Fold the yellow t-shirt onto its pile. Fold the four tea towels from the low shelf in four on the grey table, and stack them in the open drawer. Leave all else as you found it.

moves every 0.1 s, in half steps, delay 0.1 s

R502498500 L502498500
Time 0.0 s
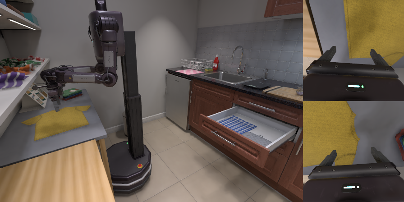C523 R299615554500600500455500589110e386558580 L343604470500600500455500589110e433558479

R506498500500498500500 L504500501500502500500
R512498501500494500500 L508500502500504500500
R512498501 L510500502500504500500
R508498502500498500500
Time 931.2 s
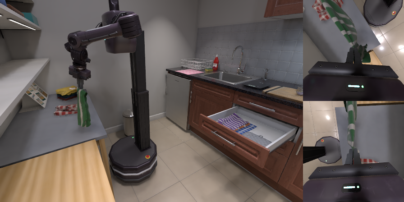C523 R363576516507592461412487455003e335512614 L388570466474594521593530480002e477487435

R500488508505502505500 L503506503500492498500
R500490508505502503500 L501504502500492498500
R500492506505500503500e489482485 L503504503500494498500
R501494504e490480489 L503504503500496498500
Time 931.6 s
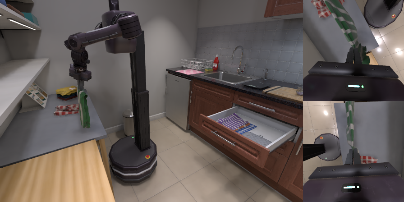C523 R363574517503594466412486455003e334510610 L389572466475595520595528486002e476488435

Re495490497
hold
hold
hold
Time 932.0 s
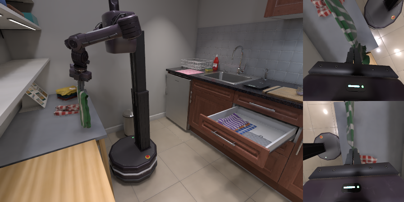C523 R363573517503594466412486454003e333508609 L389572466475595520595528487002e476488435

hold
hold
hold
hold
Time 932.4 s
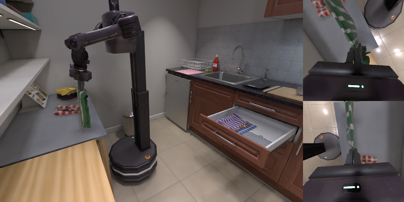C523 R363573517503594466412486454003e333508609 L389572466475595520595528487002e476488435

hold
hold
hold
hold
hold
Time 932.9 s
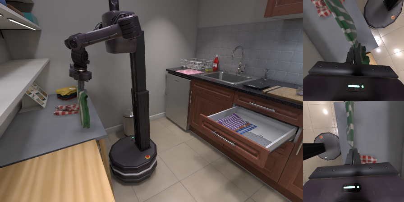C523 R363573517503594466412486454003e333508609 L389572466475595520595528487002e476488435

hold
hold
hold
R502502507 L503502503
R504506509 L507508506498504501500
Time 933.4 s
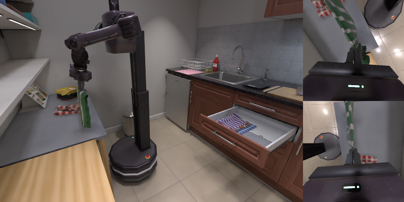C523 R363573517503594466412486454003e333508609 L389572466475595520595528487002e476488435

R505512512502500500500 L510512509498506501500
R507514512502500499500 L512516509498508500500
R509518513 L512522509498510500500
R507522514502500499500 L512526511498510500500
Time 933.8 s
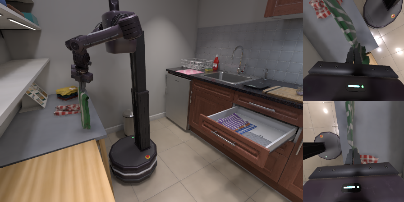C523 R364576519503595468412487454003e333509609 L390575467475595521594528483002e477489435

R504528516502500499500 L512530509496512499500e490504498
R505532514502500499500 L509534506496514501500e486506499
R502536509 L503540503496512501500e484512498
R499538506 L501544502496510501500
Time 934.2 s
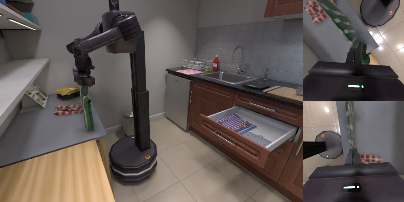C523 R365582521504595469412489454003e335511611 L392582469477595521592528474002e475490435

R495538503501502502500 L499542498493508502500
R494536500501502504500 L495542497493506502500
R492536500501500504500 L491538494493504502500
R488532499501500504500 L485534492493502502500
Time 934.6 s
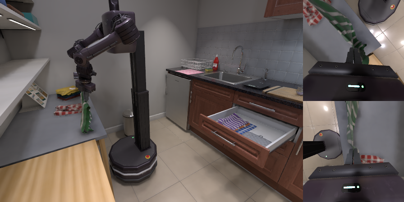C523 R365591521503595470412488454003e336515611 L391592469477595520590529467002e472494435

R481526495499500504500 L478530488493500502500
R475526494499500506500 L470528486493500502500
R469524490500502506500 L467526483493498502500
R466522487500502506500 L468526481493498502500
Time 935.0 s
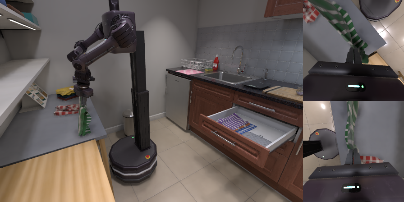C523 R361597519500595470412486454003e337517610 L386599466475595517589529465002e467498435

R466522487500500506500 L468524481495500505500
R468522490499500506500 L467524483495500505500
R469520490499500506500 L467524483495500505500
R469520490497500505500 L469522484495500505500
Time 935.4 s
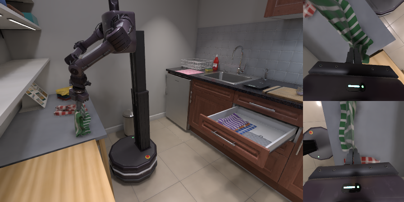C523 R354603515496595471413482454003e338518607 L379604462472595514588531465002e462501436

R468520490497500505500 L469522482495500505500
R468520490497500505500e499498487 L469524482495498505500
R470520488496500507500e500498485 L469524482497498505500
R468520488 L469526482497498505500
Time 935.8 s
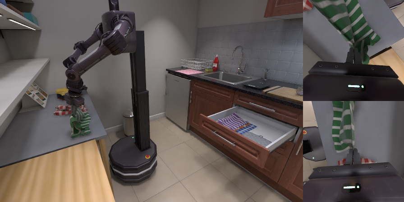C523 R347608512493595469414479455003e338518605 L371610459468594511587534464002e457505437

R469522490499502506500 L469526484495496505500
R469522490498502508500 L469528484495492505500
R469522490498500508500 L469528484495492503500
R469522490499500506500 L469528484497492503500
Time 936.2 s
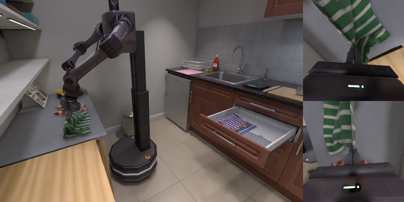C523 R341613508489594467414474455003e339519601 L364616455464593508587536466002e451509439

R469522490499502506500 L471528482497492505500e464518513
R471524491498502508500 L473528483495490505500
R471524493500500508500 L477524486497488503500
R473524491500500506500 L482524489500484502500
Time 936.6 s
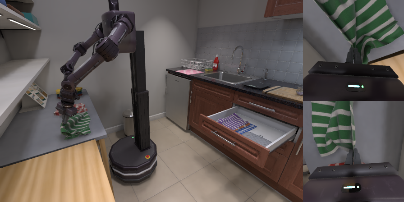C523 R335618505484593466415470456003e340521598 L357623451461592505588538471002e445513441

R473524491499502506500 L482522489502482500500
R475526494499502506500 L484522490504480501500
R477526494500500506500 L484518492504480501500
R479524493 L487518495504482501500
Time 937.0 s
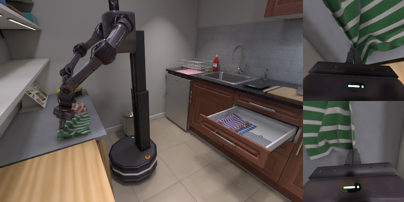C523 R329624502480592466416466456003e342523593 L353628449460592502590540483002e441517445

R481522493499502504500 L491516496504484501500
R483522496499502504500 L493514496502486500500
R488518497501500504500 L495510497502486500500
R490516498 L496508499502488500500
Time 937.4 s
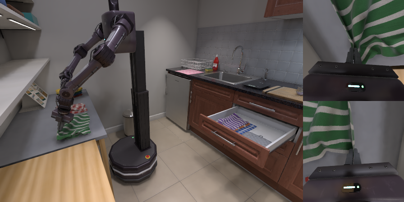C523 R325630500478592467417464457003e345525588 L350632447459591500591541496002e438521448

R492514498500502502500 L496506499502490500500
R494510499500502502500 L496504501502492500500
R494508500 L498502501
R496506501500500502500 L500502502500496500500
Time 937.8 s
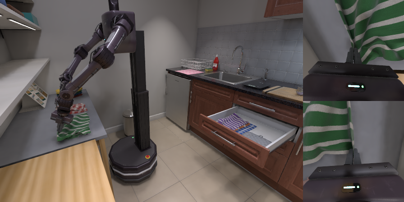C523 R323634499476591468417463457003e347526585 L349634447459591499591541504002e437523450

hold
hold
hold
hold
hold
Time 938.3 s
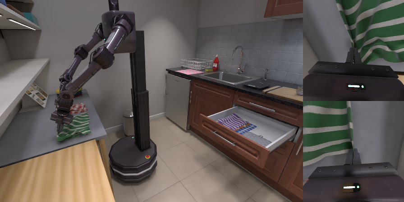C523 R322635499475591468418462457003e348527584 L349635447459591498591541506002e437523450

hold
hold
L501496504
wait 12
R495502503499500504500 L494502500500500502500
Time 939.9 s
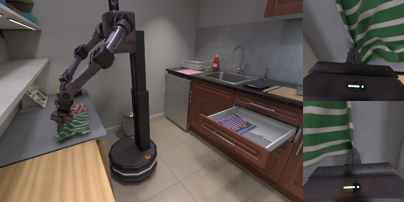C523 R322635499475591468418462457003e348527584 L349634447459591498591541506002e437523450

R491506502497500505500 L486506497499498506500
R490508499496500507500 L484508498498498508500
R487510501496500509500 L482510498496498507500
R487512501496500509500 L483510496496496507500
